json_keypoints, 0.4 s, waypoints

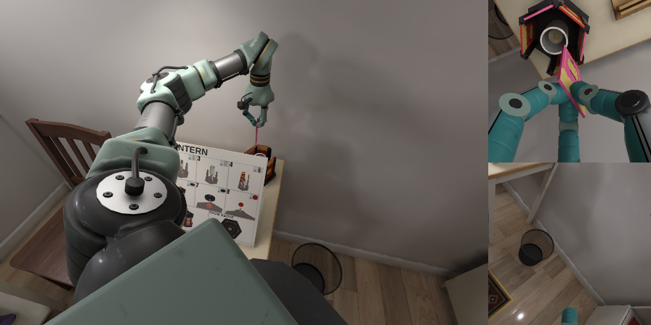R 380 -261 417, 34 78 -52, 92 -39 2, 142, tips 0 -82 147, 71 41 147, -71 41 147. L 492 530 242, 0 0 -100, -70 71 0, 0, tips 0 9 146, 5 -4 146, -5 -4 145. Base. Head 52 47. Camera 74 63 714, 41 54 -73, 79 -61 0
{"right": {"points": [339.4, -354.6, 480.3, 305.4, -229.3, 416.1, 454.7, -292.3, 418.7], "thumb": [0.0, -81.8, 146.7], "index": [70.7, 40.8, 146.7], "middle": [-70.7, 40.8, 146.7]}, "left": {"points": [491.2, 529.7, 362.2, 484.6, 536.9, 242.2, 498.7, 522.7, 242.2], "thumb": [0.0, 8.6, 146.0], "index": [4.7, -3.8, 145.8], "middle": [-4.9, -4.0, 145.5]}, "base": [0.0, 0.0, 0.000], "head": [0.913, 0.821]}

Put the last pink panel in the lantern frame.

{"right": {"points": [338.8, -354.6, 480.3, 304.8, -229.3, 416.1, 454.2, -292.3, 418.9]}, "left": {"points": [529.5, 485.5, 346.6, 502.3, 498.5, 226.3, 558.2, 471.8, 226.8], "thumb": [0.0, -22.1, 123.1], "index": [-27.4, 16.0, 111.9], "middle": [29.1, 16.7, 110.3]}}
